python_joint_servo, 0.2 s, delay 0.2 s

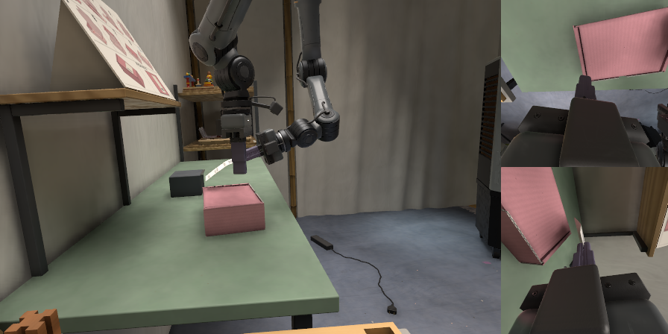R joints -8 17 -76 74 72 -4 -58, 311 -96 148, 96 1 -29, 29 0 96, 0. L joints 51 27 -98 93 -64 -36 132, 330 102 152, 0 0 -100, -32 -95 0, 0. Torso joints 661. Base. Camera 396 766 268, -13 -98 -17, -99 14 -6
right.servo_j([-0.141, 0.293, -1.335, 1.294, 1.255, -0.067, -1.009])
right.gripper.move(0.000)
left.servo_j([0.895, 0.463, -1.707, 1.627, -1.121, -0.620, 2.302])
left.gripper.move(0.000)
torso.move(0.661)
base.move(0.000, 0.000, 0.000)

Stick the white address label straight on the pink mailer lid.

right.servo_j([-0.184, 0.051, -1.214, 1.060, 1.203, 0.116, -1.051])
right.gripper.move(0.001)
left.servo_j([0.895, 0.462, -1.706, 1.627, -1.121, -0.620, 2.303])
